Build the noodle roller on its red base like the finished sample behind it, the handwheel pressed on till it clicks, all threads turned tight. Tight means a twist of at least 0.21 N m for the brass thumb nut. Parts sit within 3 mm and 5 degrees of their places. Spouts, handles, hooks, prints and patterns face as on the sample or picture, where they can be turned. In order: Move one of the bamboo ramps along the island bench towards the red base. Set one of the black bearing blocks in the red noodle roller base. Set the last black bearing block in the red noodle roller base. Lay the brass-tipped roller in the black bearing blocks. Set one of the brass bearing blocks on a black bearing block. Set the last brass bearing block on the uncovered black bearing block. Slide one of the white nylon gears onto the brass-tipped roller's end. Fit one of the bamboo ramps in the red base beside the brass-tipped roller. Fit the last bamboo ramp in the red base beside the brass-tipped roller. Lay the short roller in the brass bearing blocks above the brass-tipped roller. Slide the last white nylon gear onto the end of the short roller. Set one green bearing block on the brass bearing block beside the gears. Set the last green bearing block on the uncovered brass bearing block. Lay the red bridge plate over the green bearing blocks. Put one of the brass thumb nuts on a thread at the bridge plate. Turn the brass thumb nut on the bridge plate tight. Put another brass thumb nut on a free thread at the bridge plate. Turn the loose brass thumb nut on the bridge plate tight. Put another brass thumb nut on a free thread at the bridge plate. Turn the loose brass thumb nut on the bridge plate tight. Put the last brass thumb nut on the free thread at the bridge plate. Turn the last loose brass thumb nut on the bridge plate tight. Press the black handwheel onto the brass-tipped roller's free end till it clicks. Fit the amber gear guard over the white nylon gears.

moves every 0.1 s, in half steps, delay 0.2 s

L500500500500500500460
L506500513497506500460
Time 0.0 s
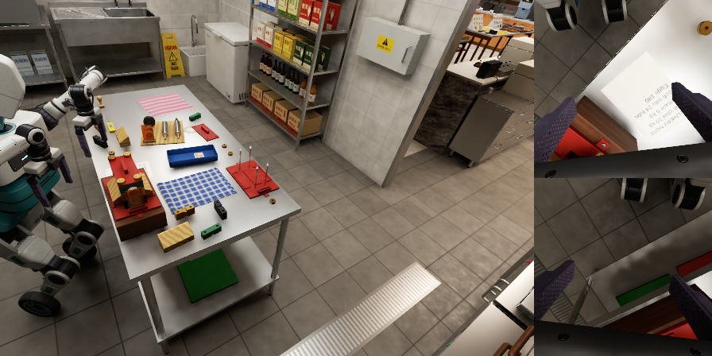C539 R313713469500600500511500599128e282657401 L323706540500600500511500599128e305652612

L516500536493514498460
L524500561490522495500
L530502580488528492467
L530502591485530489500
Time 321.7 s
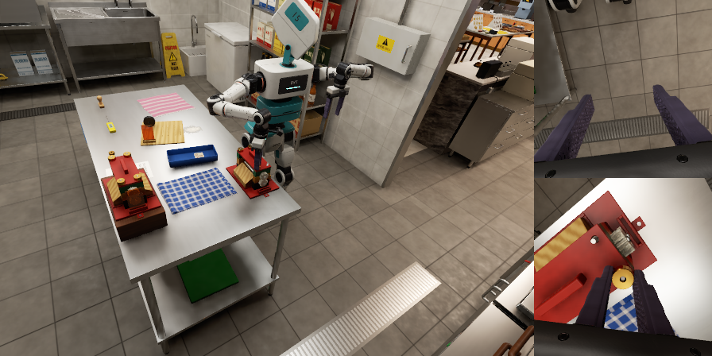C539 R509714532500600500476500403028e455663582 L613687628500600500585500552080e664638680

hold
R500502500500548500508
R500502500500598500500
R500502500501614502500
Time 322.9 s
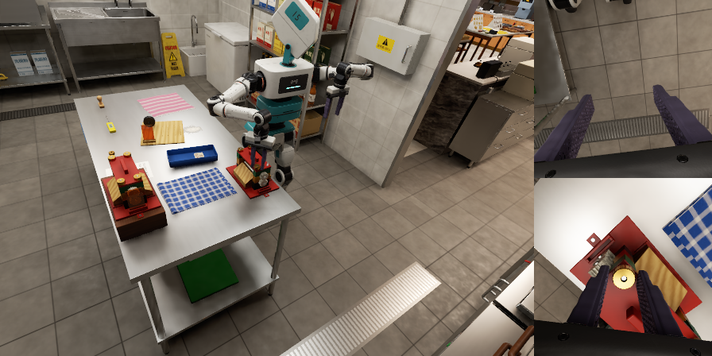C539 R509714532500600500409500542032e456664582 L613687628500600500585500552080e664638680

hold
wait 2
R488500484500496500500
R479500470500494500500
R492500475500494500500
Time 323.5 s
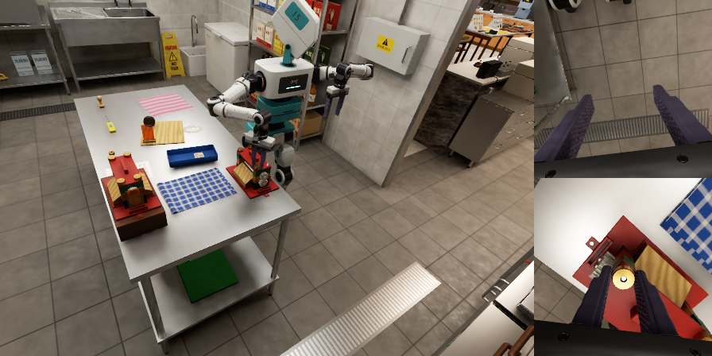C539 R509714532500600500410500543032e456663582 L613687628500600500585500552080e664638680

R511500491500494500500
R523500520500494500500
R526500544500494500500
R525500553499492498500
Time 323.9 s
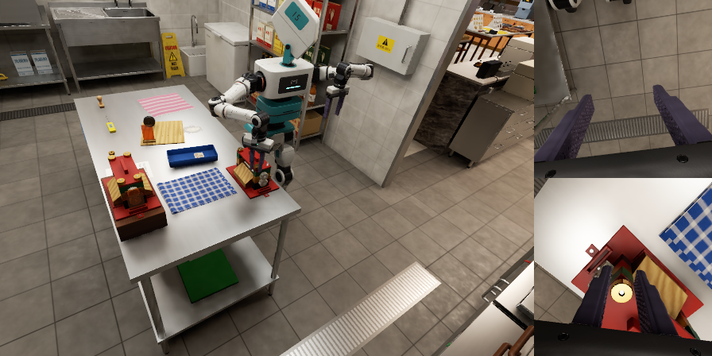C539 R508715528500600500408500539032e457663581 L613687628500600500585500552080e664638680

R513500542500492497500
R495500512502494499500
R478500482502494499500
R477500456500494500500
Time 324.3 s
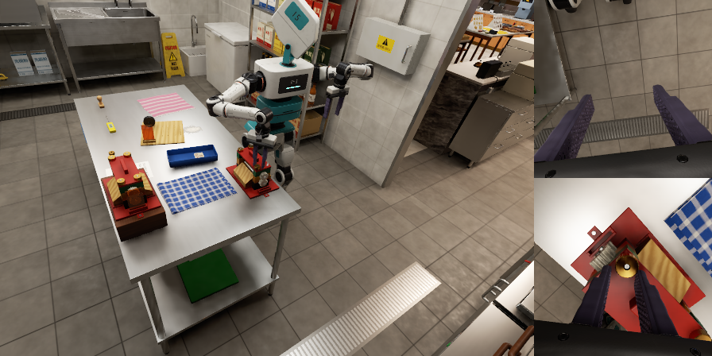C539 R511715537500600500406500534032e454664583 L613687628500600500585500552080e664638680

R479500446500496503500
R493500461501494502500
R509500486500494500500
R520500520497494500500
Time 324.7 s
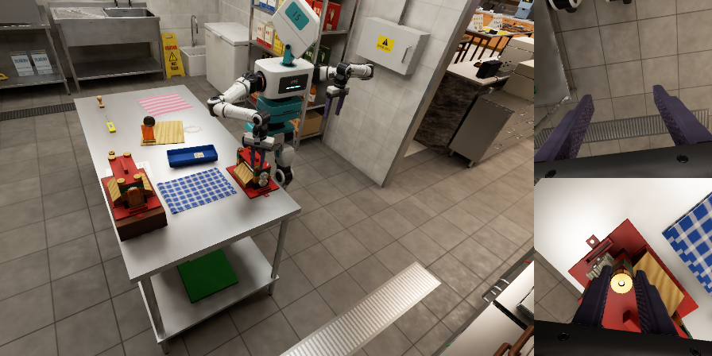C539 R507715528500600501405500530032e458664581 L613687628500600500585500552080e664638680

R521500545498494501500
R519500555500492500500
R507500544500492497500
R495500512500494497500
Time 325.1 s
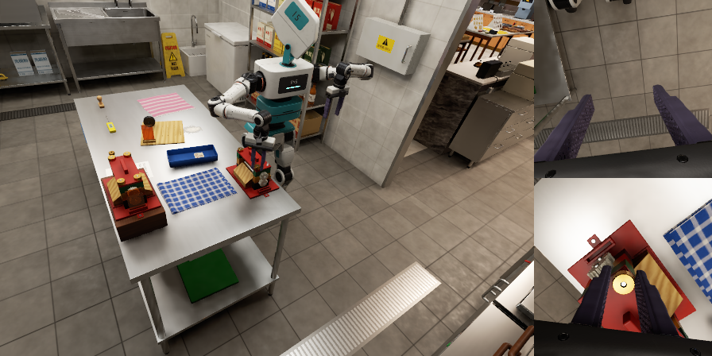C539 R509715533499600500403499525033e455664583 L613687628500600500585500552080e664638680

R481500479502496499500
R483500454502494499500
R485500444501494502500
R498500462500494503500
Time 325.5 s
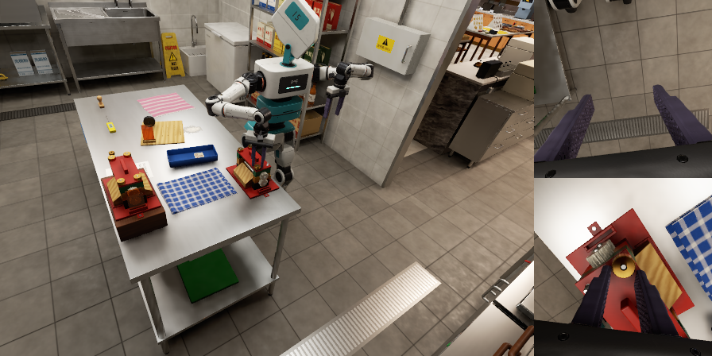C539 R509715535501600500402501521032e454664583 L613687628500600500585500552080e664638680

R511500488498494501500
R517500522497494500500
R515500548497494500500
R512500556502494499500
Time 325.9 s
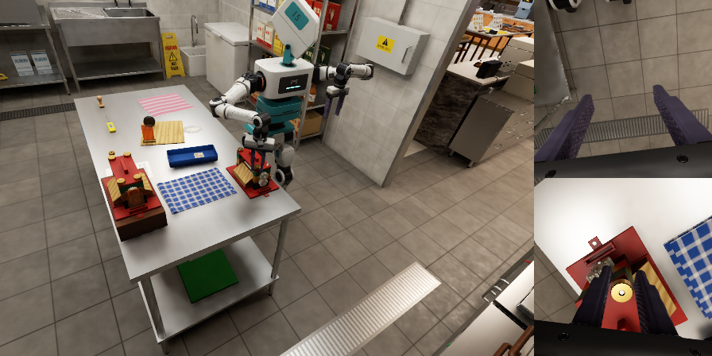C539 R509715528500600501401500516033e458664581 L613687628500600500585500552080e664638680

R503500546502494499500
R491500511502492499500
R482500476502494499500
R489500454502494499500e521494487
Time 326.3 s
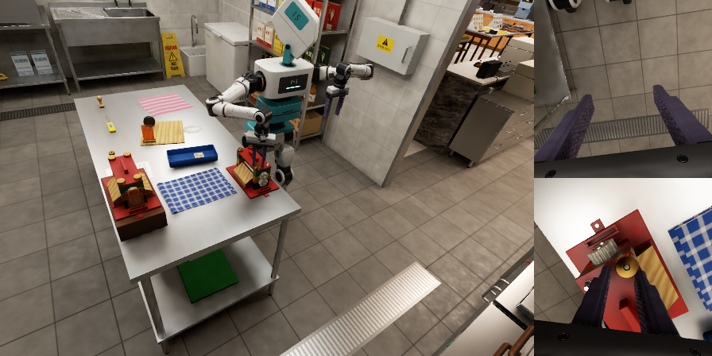C539 R510715537499600500401500510032e453664584 L613687628500600500585500552080e664638680

R495502443500494500500e529490482
R503502460498494501500e526494485
R511500488498496501500
R514498525498494501500
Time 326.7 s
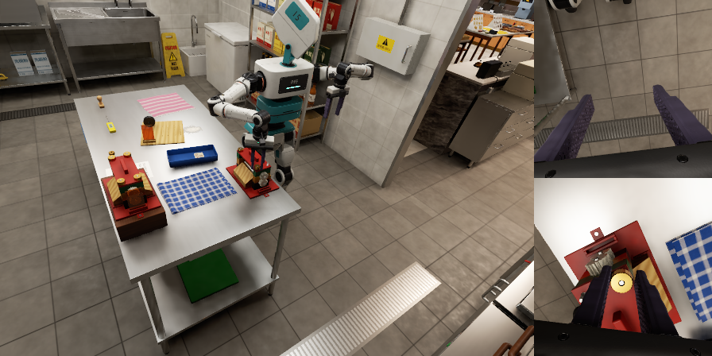C539 R508715528501600501400501505032e458663581 L613688628500600500585500552080e664638680

R510498550498494501500
R504498555499494498500
R497498542500492497500
R489500509502494499500
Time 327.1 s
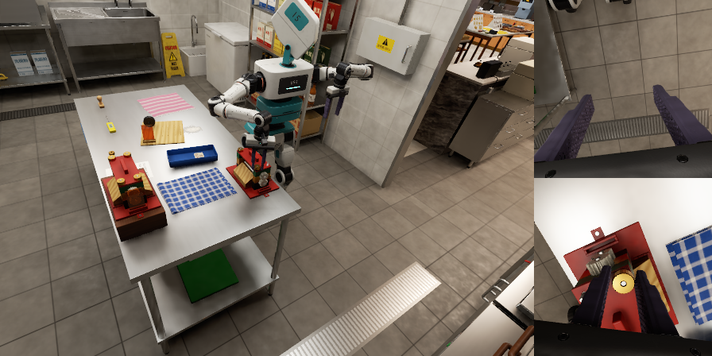C539 R509715532499600500400499502033e456663582 L613687628500600500585500552080e664638680

R486502475503494500500
R495502451501494502500
R501502443498494501500
R507502462498494501500
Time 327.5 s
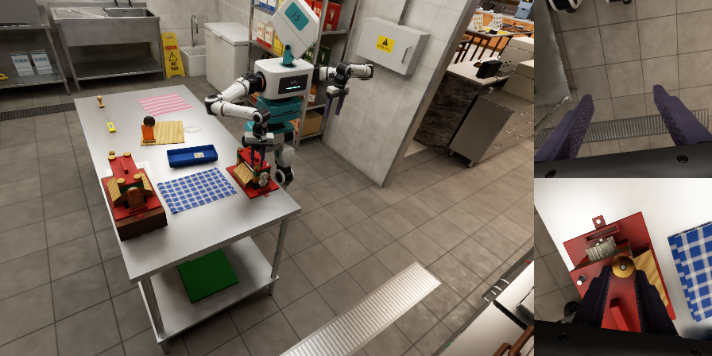C539 R508715534501600501400501495032e455663583 L613687628500600500585500552080e664638680

R513500491500494500500
R511500525500494500500
R505500549498494501500
R506500540
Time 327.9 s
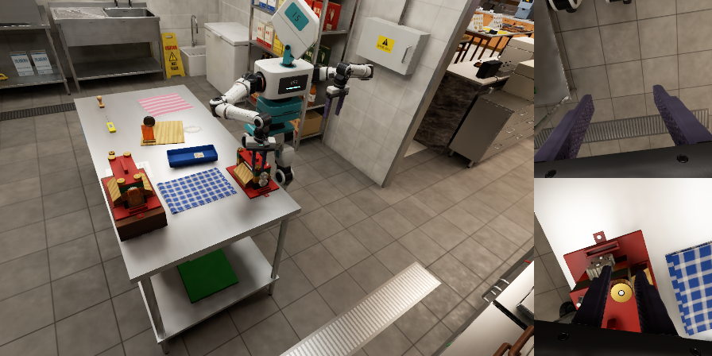C539 R510715528500600501400500491032e459663580 L613687628500600500585500552080e664638680

R509498519
R510498505
hold
R508498503
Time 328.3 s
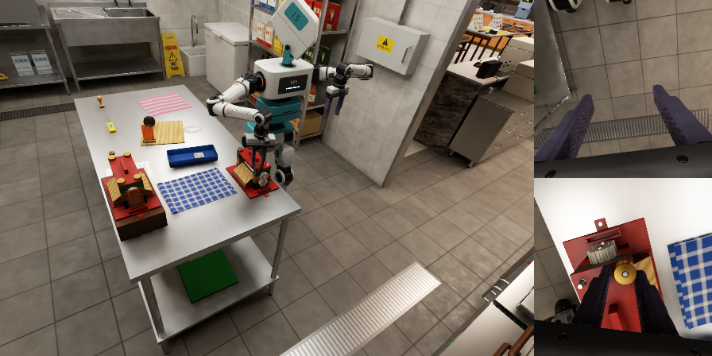C539 R509715534499600500401499489033e455664583 L613687628500600500585500552080e664638680

R502498517500496497500
R493498525500494497500
R490498506500494497500
R490500474502494499500
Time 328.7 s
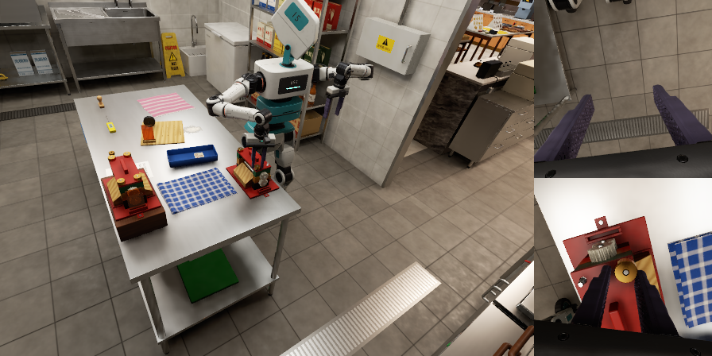C539 R509715535499600500401499488032e454664583 L613687628500600500585500552080e664638680

R502502451500494500500
R508502442498494501500
R511502464498494501500
R515500492500494500500
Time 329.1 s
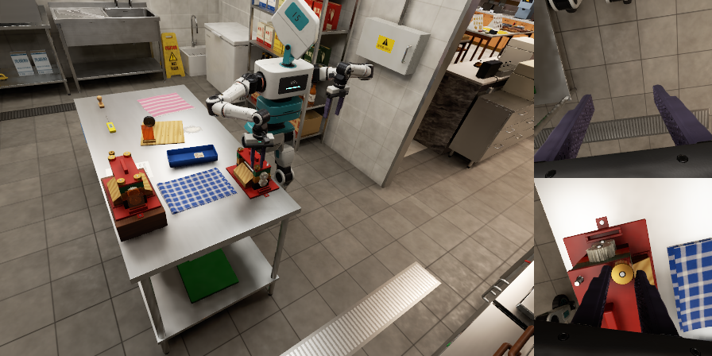C539 R509715530500600501402500482032e458664581 L613687628500600500585500552080e664638680

R508500527500494500500
R497500551500494500500
R491500556499492498500
R488500540500494497500
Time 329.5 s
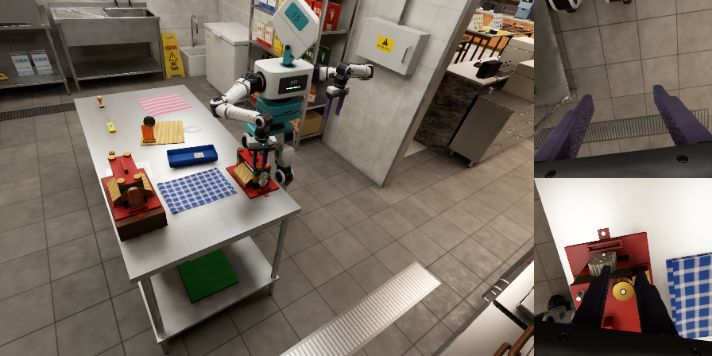C539 R510715531499600500403500478033e456664582 L613687628500600500585500552080e664638680

R488500508502494499500
R492500473503494500500
R506500452501494502500
R515500444498494501500
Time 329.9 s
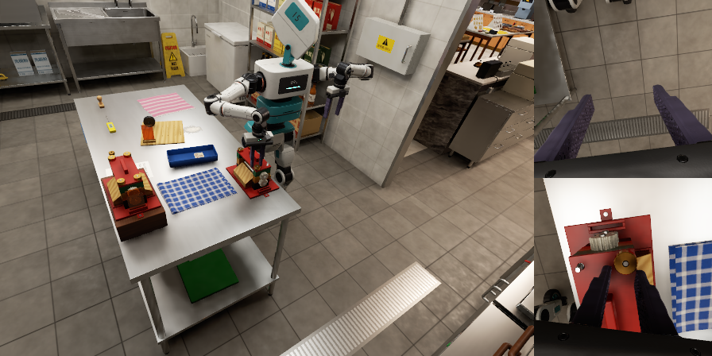C539 R507715536500600500404500472032e453664584 L613687628500600500585500552080e664638680

R516500464498494501500
R514500495500494500500
R504500529499494498500
R491500550497494500500
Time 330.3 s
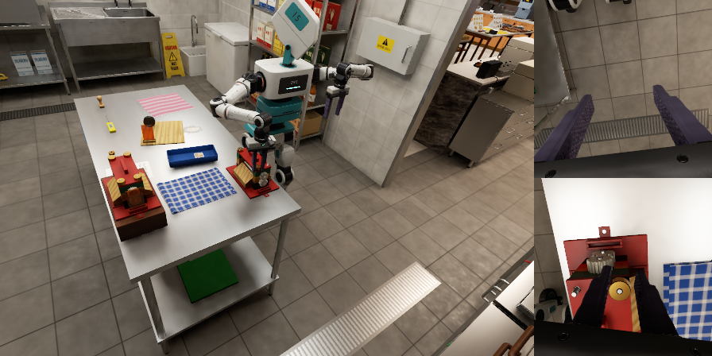C539 R511715528500600501405500468032e460664580 L613687628500600500585500552080e664638680

R484500554500494500500
R483500539502494499500
R487500503503494500500
R496502471503494500500
